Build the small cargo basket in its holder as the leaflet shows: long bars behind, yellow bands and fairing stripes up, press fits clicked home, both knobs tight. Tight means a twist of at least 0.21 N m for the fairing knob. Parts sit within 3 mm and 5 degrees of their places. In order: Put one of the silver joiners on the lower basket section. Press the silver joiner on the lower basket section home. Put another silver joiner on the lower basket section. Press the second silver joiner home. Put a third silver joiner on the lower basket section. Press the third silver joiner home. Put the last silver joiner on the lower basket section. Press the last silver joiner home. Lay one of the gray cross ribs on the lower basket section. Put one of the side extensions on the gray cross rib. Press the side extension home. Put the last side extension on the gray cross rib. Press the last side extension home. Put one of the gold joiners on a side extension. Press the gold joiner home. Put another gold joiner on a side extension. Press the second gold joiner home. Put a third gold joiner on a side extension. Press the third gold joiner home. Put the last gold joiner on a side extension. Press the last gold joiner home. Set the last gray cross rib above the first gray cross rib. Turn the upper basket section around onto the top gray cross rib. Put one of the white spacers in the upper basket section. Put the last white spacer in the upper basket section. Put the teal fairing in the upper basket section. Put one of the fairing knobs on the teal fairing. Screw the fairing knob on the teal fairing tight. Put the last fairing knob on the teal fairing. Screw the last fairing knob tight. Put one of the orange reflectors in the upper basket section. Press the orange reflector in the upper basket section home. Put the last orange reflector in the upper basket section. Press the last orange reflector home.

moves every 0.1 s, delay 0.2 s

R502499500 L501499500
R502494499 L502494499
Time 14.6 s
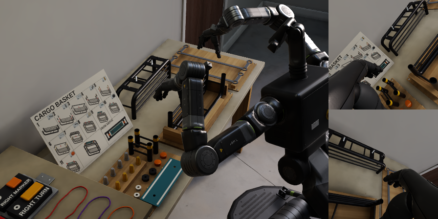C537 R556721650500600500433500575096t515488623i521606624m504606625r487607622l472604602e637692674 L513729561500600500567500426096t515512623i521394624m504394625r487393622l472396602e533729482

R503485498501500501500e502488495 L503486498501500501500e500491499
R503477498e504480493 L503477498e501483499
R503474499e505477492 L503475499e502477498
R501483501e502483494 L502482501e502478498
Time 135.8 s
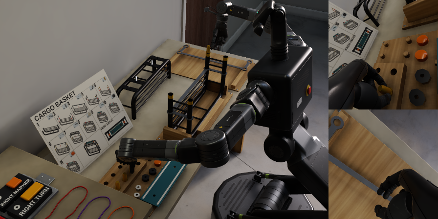C537 R574771755464563431529578556019t515530624i524564626m506564625r490541566l479539559e646721723 L472786530500600499521499402003t515466624i515439625m507456569r491460561l479461555e542714480

hold
L501498500m500500497r500499498l500499498
hold
Lm500499498r500499499l500499499
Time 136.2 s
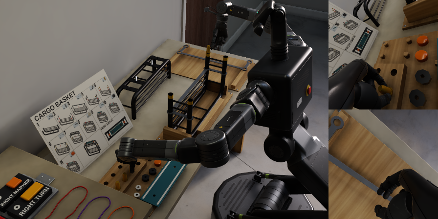C537 R574771755464563431529578556019t515530624i524564626m506564625r490541566l479539559e646721723 L472786531500600499521499402003t515466624i516439625m507456566r490460558l479460553e542714480

L501493500
L501484500
L501472500m500499499r500499499l500499499
L501461500
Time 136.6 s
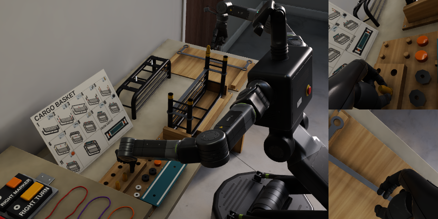C537 R574771755464563431529578556019t515530624i524564626m506564625r490541566l479539559e646721723 L472785531500600499521499402003t515466624i516439625m507455564r490459557l478459552e542714480

L502453501
L504451504r499498499
L508452509500501500500
L513454515
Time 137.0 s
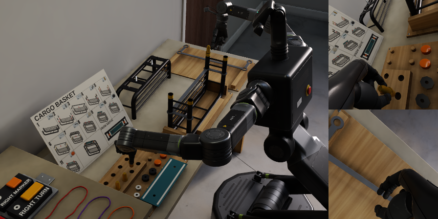C537 R574771755464563431529578556019t515530624i524564626m506564625r490541566l479539559e646721723 L472772531500600499521499402004t515466624i516439625m507455563r490458556l478458551e545711479

L519457523
L525461531500501500500
L529466537
L532470541500502500500
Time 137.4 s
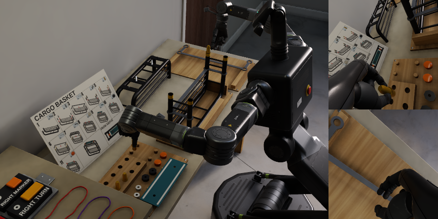C537 R574771755464563431529578556019t515530624i524564626m506564625r490541566l479539559e646721723 L478752538500600499520499402004t515466624i516439625m507455563r490457556l478458551e548708478

L533474542
L533475543501502500500
L533475542
L533475542501502500500
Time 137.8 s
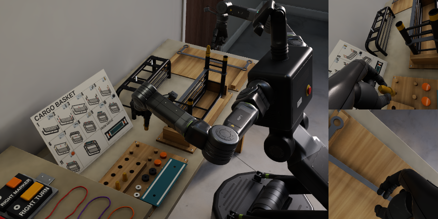C537 R574771755464563431529578556019t515530624i524564626m506564625r490541566l479539559e646721723 L489742552500600499518499402004t515466624i516439625m507455563r490457556l478458551e547708478

L533476542
L534476543500502499500e453535536
L534478544
L534481545500502500500
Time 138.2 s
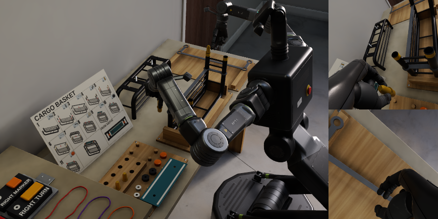C537 R574771755464563431529578556019t515530624i524564626m506564625r490541566l479539559e646721723 L503731571499600500516500401004t515466624i516439625m507455563r490457556l478458551e533720487

L536485545
L536487545501502500500
L536490545
L536493546500502499500
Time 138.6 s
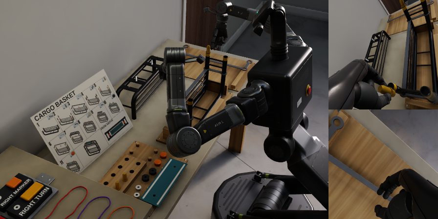C537 R574771755464563431529578555019t515530624i524564626m506564625r490541566l479539559e646721723 L517725589499600499514499401004t515466624i516439625m507455563r490457556l478458551e516726508

L536496546500502499500
L536497546
L537497546501502500500
L536497545t503487496
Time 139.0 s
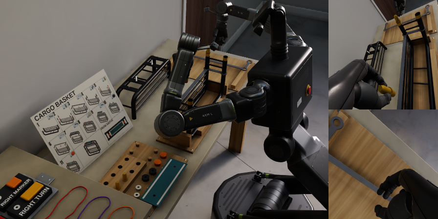C537 R574771755464563431529578555019t515530624i524564626m506564625r490541566l479539559e646721723 L531722607500600499511499401004t515466624i516439625m507455563r490457556l478458551e506723532

L536497545501502500500
L536497545
L536498546501502500500
L536498546501502500500
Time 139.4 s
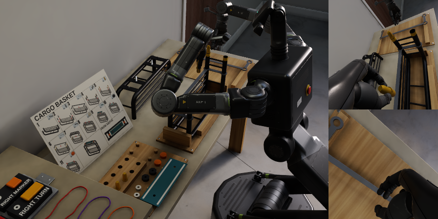C537 R575771755464563431529578555019t515530624i524564626m506564625r490541566l479539559e646721723 L544722623500600499509499400004t516466624i516439625m507455563r490457556l478458551e505718550

L536497546501502500500
L536497545501502500500
L536497544e519478543
L536497545501502500500e522473539
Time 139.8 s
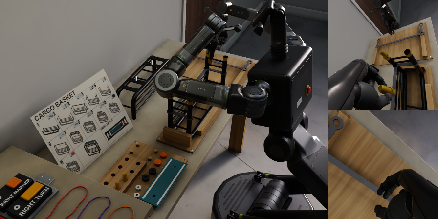C537 R575771755464563431529578555019t515530624i524564626m506564625r490541566l479539559e647721723 L560721644500600499506499400004t516466624i516439625m507455563r490457556l478458551e510711578

L533498542e523478536
L530502538
L522508528501501499500
L512515516
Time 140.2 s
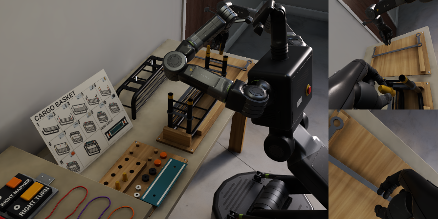C537 R575771755463563431529578555019t515530624i524564626m506564625r490541566l479539559e647721723 L572721660500600499504499400004t516466624i516439625m507455563r490457556l478458551e517703590

L504515505
L501509499501500500500
hold
hold
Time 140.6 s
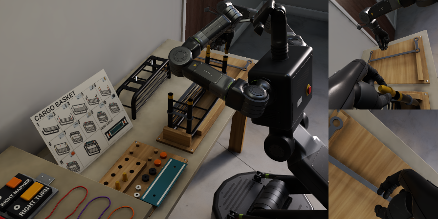C537 R575771755464563431529578555019t515530624i524564626m506564625r490541566l479539559e646721723 L578726668500600499503499400004t516466624i516439625m507455563r490457556l478458551e521705597

hold
hold
hold
hold
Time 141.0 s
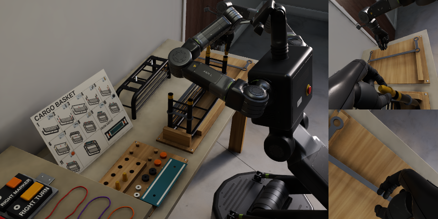C537 R575771755463563431529578555019t515530624i524564626m506564625r490541566l479539559e646721723 L578727668500600500503500400004t516466624i516439625m507455563r490457556l478458551e521706597

L499499497
hold
L500499498
hold
hold
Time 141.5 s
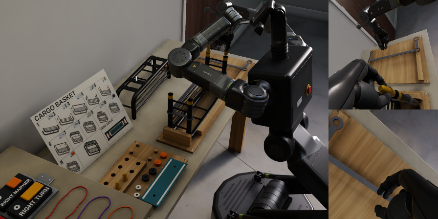C537 R575771755464563431529578555019t515530624i524564626m506564625r490541566l479539559e646721723 L578727668500600500503500400004t516466624i516439625m507455563r490457556l478458551e521706596

L500505498501500501500
L500511498t501488496
L500516498
L500516499
L500511499
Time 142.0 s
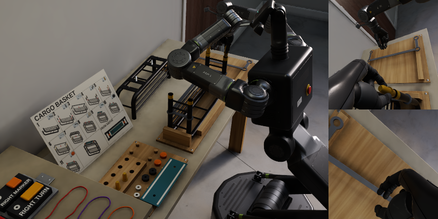C537 R575771755464563431529578555019t515530624i524564626m506564625r490541566l479539559e646721723 L578731668499600501503501400004t516466624i516439625m507455563r490457556l478458551e520708596

hold
hold
hold
Lt501494498i501506498
Lt500501500i500501500
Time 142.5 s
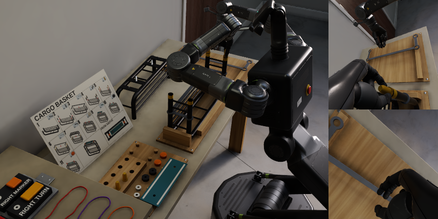C537 R575771755464563431529578555019t515530624i524564626m506564625r490541566l479539559e646721723 L578734668499600501503501400005t516467624i516439625m507455563r490457556l478458551e520710596

Li500499500
Lt500501500i500498500
Lt500501500i500498500
Lt500503500i500497500
Lt500507500i500494500m500502503r500502504l500502503
Li500496500m500501504l500501503
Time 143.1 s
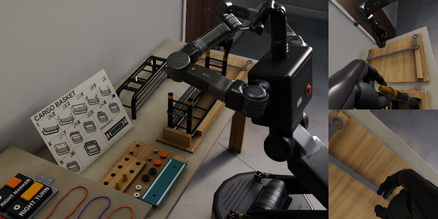C537 R575771755464563431529578555019t515530624i524564626m506564625r490541566l479539559e646721723 L578734668499600501503501400008t515469624i516436625m507455563r490457556l478458551e520710596

Lm500500506r500502507l501502506
Lm499500506r500500504l501501504
L500495498m499500506r500500504l500500503
L500486498i499499500m500501504l500500502
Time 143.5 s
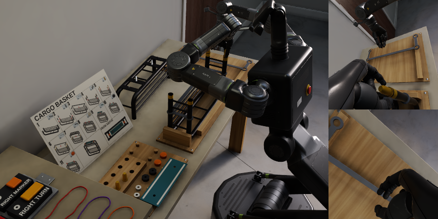C537 R575771755464563431529578555019t515530624i524564626m506564625r490541566l479539559e646721723 L578734668499600501503501400016t515475624i516432625m507456569r490459562l478460556e520710596

L501478501m500500503r500500502
L501474505499500500500r500500502
L501482510m500500501l501500501
L500494514r500501501
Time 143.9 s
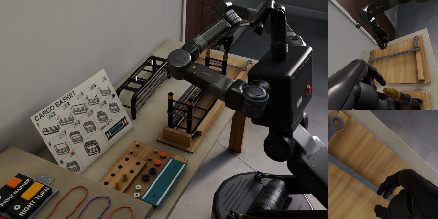C537 R575771755464563431529578555019t515530624i524564626m506564625r490541566l479539559e646721723 L578727669499600500503500400016t515475624i515431625m506456574r490459565l478460558e521706597

L500507512
L500513506l500501501
L500512500
Lt500498500
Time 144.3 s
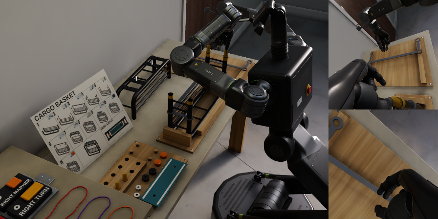C537 R575771755463563431529578555019t515530624i524564626m506564625r490541566l479539559e646721723 L578727674500600500503500400018t515477624i515431625m506457574r490460566l479461559e523706599

L499505500
L499494501
L499489500t501498501
L500489498
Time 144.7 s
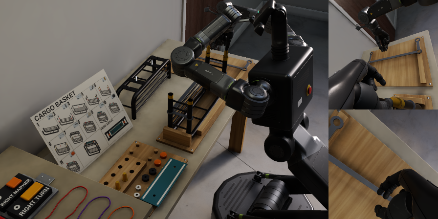C537 R575771755464563431529578555019t515530624i524564626m506564625r490541566l479539559e646721723 L578727674500600499503499400019t515477624i515431625m506457574r490460566l478461560e524706600

Lt500499500
hold
hold
L498490496t500503500i500498500
